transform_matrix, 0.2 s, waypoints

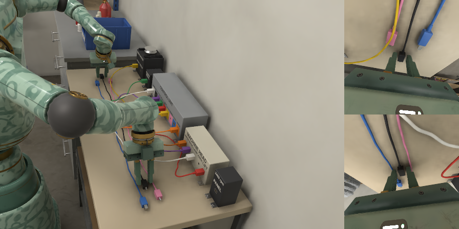R 451 -412 21, -1 -37 -93, 100 1 -1, 26. L 448 286 21, 1 32 -95, -100 0 -1, 26. Base. Camera 211 -1048 705, 36 76 -54, 93 -35 12
right matrix: -0.012 1.000 -0.008 0.451 0.930 0.008 -0.368 -0.412 -0.368 -0.012 -0.930 0.021; gripper: 0.026
left matrix: -0.002 -1.000 0.010 0.448 -0.948 0.005 0.318 0.286 -0.318 -0.008 -0.948 0.021; gripper: 0.026
base: 0.000 0.000 0.000

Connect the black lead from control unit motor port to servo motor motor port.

right matrix: -0.011 1.000 -0.008 0.451 0.930 0.008 -0.367 -0.412 -0.367 -0.012 -0.930 0.021; gripper: 0.000
left matrix: -0.002 -1.000 0.010 0.448 -0.948 0.005 0.318 0.286 -0.318 -0.009 -0.948 0.021; gripper: 0.000
